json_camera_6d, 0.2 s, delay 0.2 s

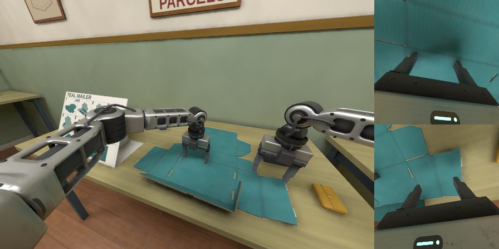R 271 157 409, -8 87 48, 91 27 -33, 80. L 38 152 574, 1 88 47, 92 18 -35, 91. Base. Camera 411, 0 -89 -45
{"right": {"position": [0.271, 0.157, 0.409], "rotation": [0.417, -0.408, 0.812, 0.905, 0.265, -0.332], "gripper": 0.080}, "left": {"position": [0.038, 0.152, 0.574], "rotation": [0.397, -0.430, 0.811, 0.918, 0.180, -0.354], "gripper": 0.091}, "base": [0.000, 0.000, 0.000]}

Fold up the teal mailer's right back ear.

{"right": {"position": [0.265, 0.145, 0.505], "rotation": [0.518, -0.375, 0.769, 0.851, 0.314, -0.420], "gripper": 0.080}, "left": {"position": [0.036, 0.172, 0.581], "rotation": [0.400, -0.413, 0.818, 0.916, 0.181, -0.357], "gripper": 0.091}, "base": [0.000, 0.000, -0.001]}
